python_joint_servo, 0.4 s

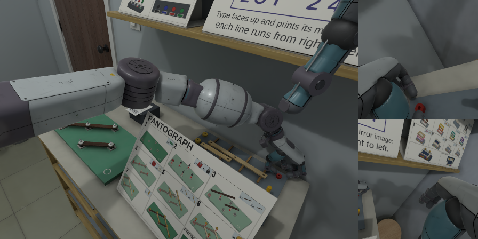R joints 149 38 -81 117 -92 115 -78, 591 -99 521, 0 -1 -100, 87 -50 0, 119, tips 21 -14 152, 30 130 154, 6 130 155. L joints 112 21 -104 55 113 -39 -29, 956 32 28, 0 -2 -100, -61 79 -2, 18, tips 24 -31 134, 25 -85 135, 9 -54 92. Torso joints 435. Base. Camera 334 -136 609, 48 66 -58, 83 -56 6
right.servo_j([2.597, 0.666, -1.418, 2.037, -1.599, 2.007, -1.362])
right.gripper.move(0.119)
right.move_thumb(0.021, -0.014, 0.152)
right.move_index(0.030, 0.130, 0.154)
right.move_middle(0.006, 0.130, 0.155)
left.servo_j([1.958, 0.365, -1.814, 0.963, 1.978, -0.685, -0.504])
left.gripper.move(0.018)
left.move_thumb(0.024, -0.031, 0.134)
left.move_index(0.025, -0.085, 0.135)
left.move_middle(0.009, -0.054, 0.092)
torso.move(0.435)
base.move(0.000, 0.000, 0.000)

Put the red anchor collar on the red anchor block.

left.servo_j([1.935, 0.347, -1.825, 0.930, 1.996, -0.663, -0.532])
left.move_middle(0.009, -0.054, 0.093)
